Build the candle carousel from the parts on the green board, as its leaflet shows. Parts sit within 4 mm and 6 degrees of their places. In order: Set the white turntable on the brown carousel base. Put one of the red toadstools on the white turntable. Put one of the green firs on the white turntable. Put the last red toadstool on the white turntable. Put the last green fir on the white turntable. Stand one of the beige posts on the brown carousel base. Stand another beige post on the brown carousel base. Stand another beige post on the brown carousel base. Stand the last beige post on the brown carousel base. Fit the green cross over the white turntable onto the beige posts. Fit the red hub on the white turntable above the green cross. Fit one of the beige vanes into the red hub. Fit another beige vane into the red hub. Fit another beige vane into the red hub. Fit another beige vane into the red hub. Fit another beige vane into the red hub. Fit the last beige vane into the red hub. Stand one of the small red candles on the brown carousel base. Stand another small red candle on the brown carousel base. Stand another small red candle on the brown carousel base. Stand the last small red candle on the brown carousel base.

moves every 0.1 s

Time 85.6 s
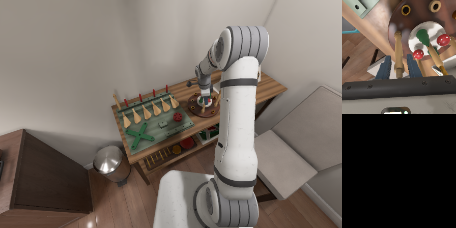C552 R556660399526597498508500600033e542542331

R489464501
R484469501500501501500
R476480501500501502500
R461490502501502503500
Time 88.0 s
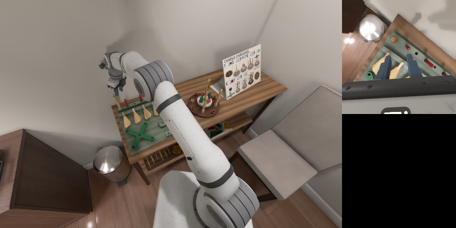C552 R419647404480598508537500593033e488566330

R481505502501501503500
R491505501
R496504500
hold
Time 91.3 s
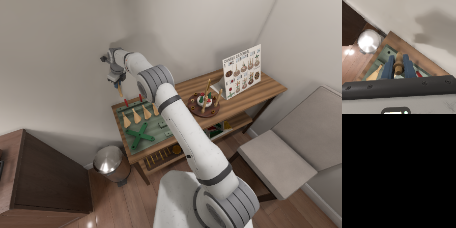C552 R419642417468594515539498592018e489571334

R547472531504503504500
R554482529503504501500
R560492524501504498500
R562499519500505496500
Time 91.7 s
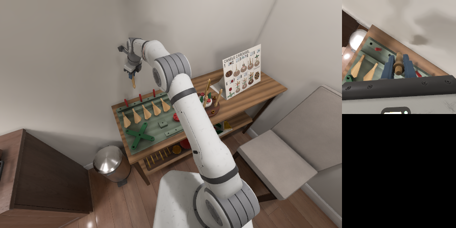C552 R442635429468593520543496590018e502562337

R564503515499505495500
R564505512499505495500
R565505510498505496500
R565505507498505496500
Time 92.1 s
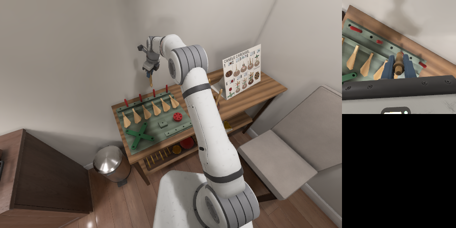C552 R469637434475595520550495587018e513557339

R565506504498505497500
R564509500497504498500
R564512496496504499500
R563515493496504499500
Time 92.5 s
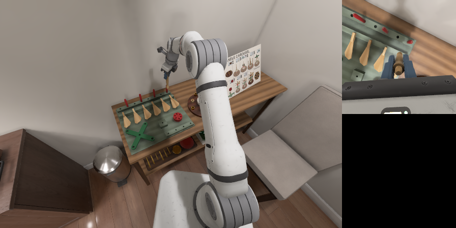C552 R496642434479596517555498583018e525553339

R561518490497504500500
R560519488497504500500
R560520488497505500500
R559519489498505500500
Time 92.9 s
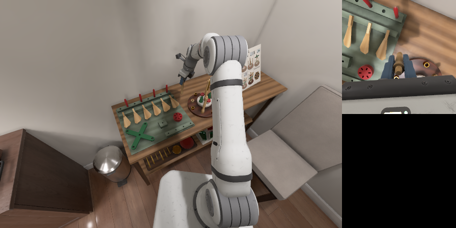C552 R521650429479597514560501580018e537550339

R552517489500504500500
R542515491501503500500
R529512493
R518509496500501499500
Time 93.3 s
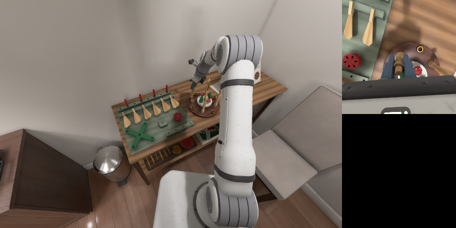C552 R537656426479597516563501578018e546550339

R509506498
R504504499
hold
R500501500
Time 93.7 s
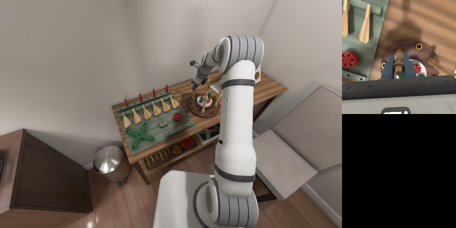C552 R539658426480597516563501577018e547550339

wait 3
R499501500
R499504500
R499506500
R500506500
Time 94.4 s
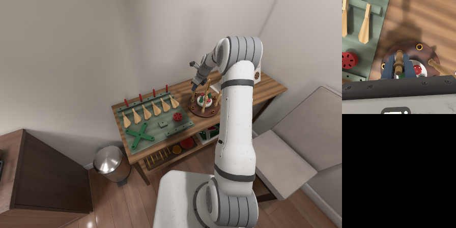C552 R539659426480597516563501577018e547551340

R500505500
R500505500
R500505500
R500504500
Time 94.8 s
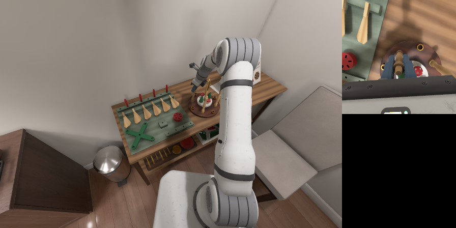C552 R539662426480597516563501577018e547552341

R500504500
R500504499
R500503500
R500501500
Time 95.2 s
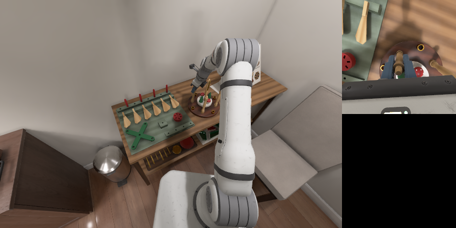C552 R539663426480597516563501577018e547553341

hold
hold
R500501500500500500510
R500501500500500500508
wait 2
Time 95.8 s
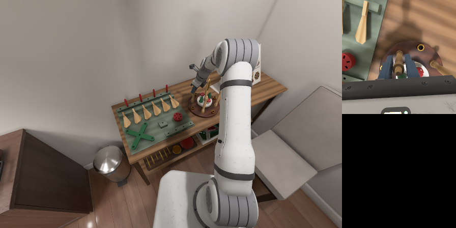C552 R539664426480597516563501577026e547553341

R501495499500500500507
R503487498
R505476496
R507465494
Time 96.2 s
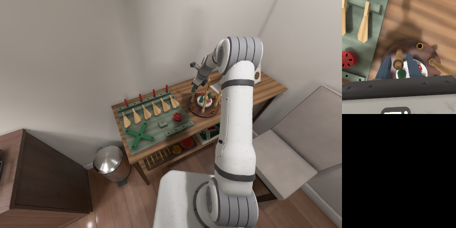C552 R540659425480597516563501577033e548550339

R505462491
R500466490501499498500
R488475486501498497512
R475484481501497496500
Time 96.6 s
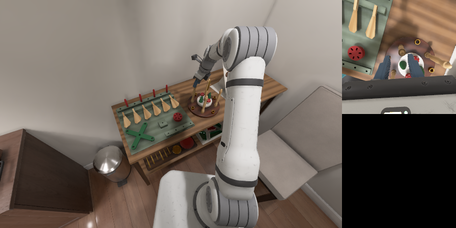C552 R539645421482597517562498578041e546542331

R463496474500496496500
R456508469498495496500
R453516467497495496500
R452521467496495497500
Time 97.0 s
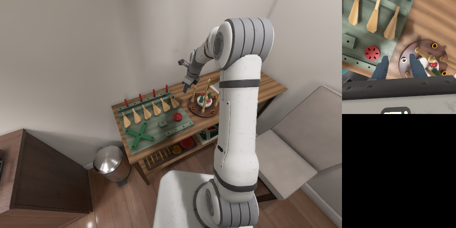C552 R522647409487598514557496582045e537536325

R452521467496495498500
R453522467496495498500
R453521468496495498500
R452520468497494498500
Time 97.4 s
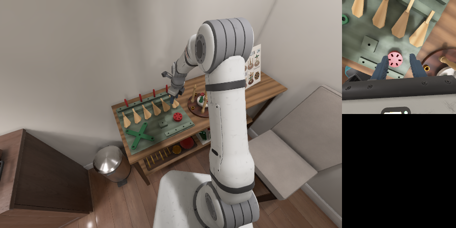C552 R502656395490599508551499586045e527536323

R452520468497494498500
R452520467498495498500
R453521467498495498500
R453521467498495498500
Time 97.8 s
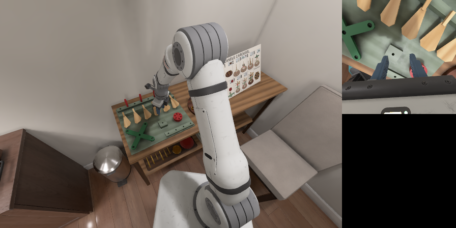C552 R485664383493600504545499590045e514539321

R453521467498495498500
R453521467498494498500
R453521468498494498500
R454521469498495498500
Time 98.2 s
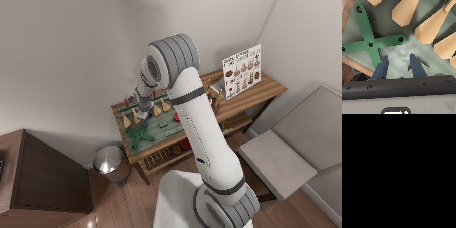C552 R465673369496600501537500593045e500544319

R458519472499496498500
R465517476499496499500
R475515483
R485512490500499500500
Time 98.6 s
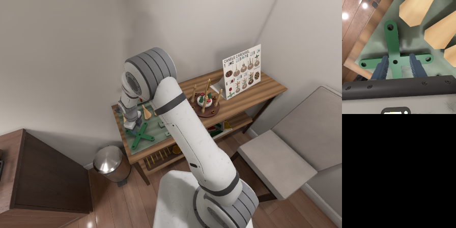C552 R448681357499600499531501595045e489550317

R492509494500499500500
R497506497
R499504500
hold
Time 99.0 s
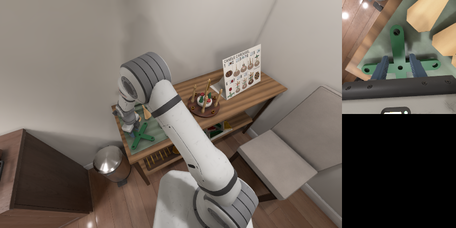C552 R446685355499600499530501595045e486552317

hold
hold
hold
R500504499500500499500
R501508499
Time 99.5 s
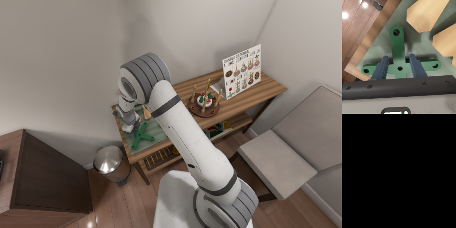C552 R445685355500600499530501595045e486552317

R500509500500499499500
R500507500500500500490
R500505500500500500500
R501504500
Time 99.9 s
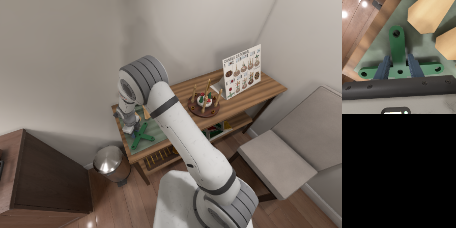C552 R446688355500600499530500595035e485555318

hold
hold
R500500499500500500485
hold
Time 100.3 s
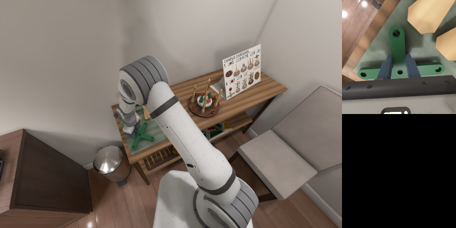C552 R446689355500600499530500595028e485555318

hold
hold
R500500500500500500491
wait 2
R502493501
R507485503
R520476509500499500500
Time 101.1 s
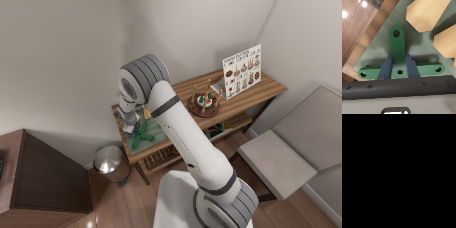C552 R447686356500600500530500595027e487553318

R533473514499498500500
R543471519499498499500
R547472522499498499500
R548473525
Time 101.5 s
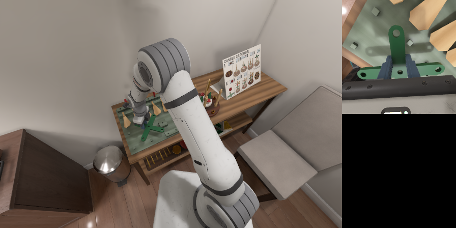C552 R463674363500600498527502596027e499544318

R547474528
R546475531
R546475532
R546476532501500499500
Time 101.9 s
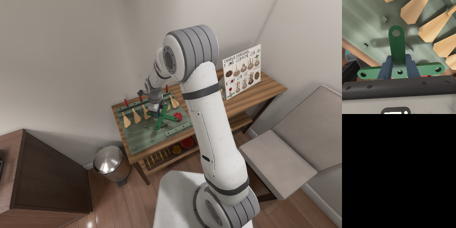C552 R483664376500600498527502596027e513538320

R546476531
R546476531
R547476530
R547475530
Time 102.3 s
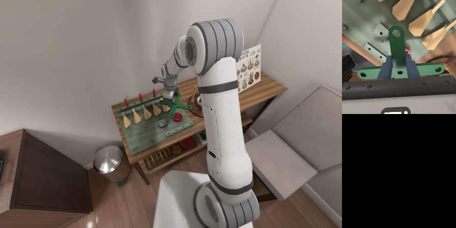C552 R502654389501600499527501596027e524536322

R547475530501499500500
R547476530
R547476530
R547477530500500499500
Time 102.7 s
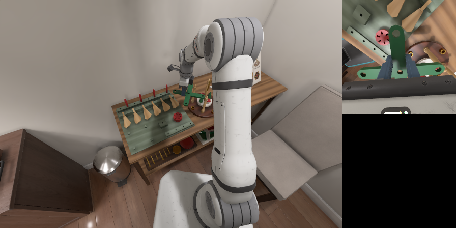C552 R522643402500600499526501597027e534536324

R547477530
R547479530
R546482529
R541487525
